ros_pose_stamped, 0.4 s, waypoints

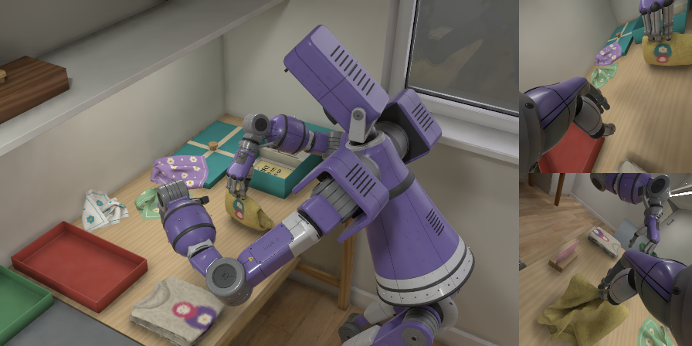R 469 -9 144, 0 7 -100, -6 100 7, 0, tips 14 38 124, 21 50 126, 3 49 125, -13 47 122. L 528 241 153, 0 0 -100, -76 65 0, 30, tips 15 -24 124, 21 -69 125, 4 -70 125, -13 -70 121. Base. Camera -424 1304 1281, 44 -70 -55, -85 -53 0
right_pose: {position: {x: 0.4692, y: -0.0090, z: 0.1437}, orientation: {x: 0.032, y: -0.999, z: -0.037, w: 0.001}}
right_gripper: {position: 0.0000}
right_thumb: {thumb_x: 0.0143, thumb_y: 0.0376, thumb_z: 0.1240}
right_index: {index_x: 0.0215, index_y: 0.0499, index_z: 0.1255}
right_middle: {middle_x: 0.0028, middle_y: 0.0495, middle_z: 0.1253}
right_ring: {ring_x: -0.0125, ring_y: 0.0472, ring_z: 0.1217}
left_pose: {position: {x: 0.5284, y: 0.2407, z: 0.1530}, orientation: {x: -0.419, y: 0.908, z: 0.000, w: 0.002}}
left_gripper: {position: 0.0302}
left_thumb: {thumb_x: 0.0154, thumb_y: -0.0244, thumb_z: 0.1241}
left_index: {index_x: 0.0212, index_y: -0.0695, index_z: 0.1253}
left_middle: {middle_x: 0.0039, middle_y: -0.0698, middle_z: 0.1252}
left_ring: {ring_x: -0.0129, ring_y: -0.0698, ring_z: 0.1213}
base: {forward: 0.0000, left: 0.0000, turn_left: 0.000}

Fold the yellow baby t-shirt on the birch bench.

right_pose: {position: {x: 0.4727, y: -0.0229, z: 0.1748}, orientation: {x: 0.020, y: -0.999, z: -0.049, w: 0.001}}
right_thumb: {thumb_x: 0.0188, thumb_y: 0.0699, thumb_z: 0.1080}
right_index: {index_x: 0.0185, index_y: 0.0289, index_z: 0.1148}
right_middle: {middle_x: 0.0047, middle_y: 0.0402, middle_z: 0.1200}
right_ring: {ring_x: -0.0124, ring_y: 0.0474, ring_z: 0.1216}
left_thumb: {thumb_x: 0.0153, thumb_y: -0.0236, thumb_z: 0.1238}
left_index: {index_x: 0.0213, index_y: -0.0694, index_z: 0.1253}
base: {forward: -0.0001, left: 0.0000, turn_left: 0.000}
